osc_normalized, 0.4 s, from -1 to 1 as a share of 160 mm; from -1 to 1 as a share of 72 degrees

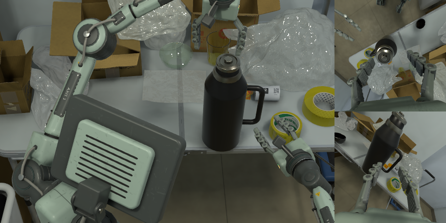R 617 -54 227, 45 84 -30, 87 -34 36, 50. L 617 138 394, -1 -1 -100, -50 86 0, 94. Camera -211 -504 1356, 46 46 -76, 70 -72 -1

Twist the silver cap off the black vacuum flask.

[0.204, -0.043, -0.236, 0.237, 0.105, -0.046, 0.30, 0.148, -0.075, -0.072, 0.002, -0.002, -0.334, -0.55]
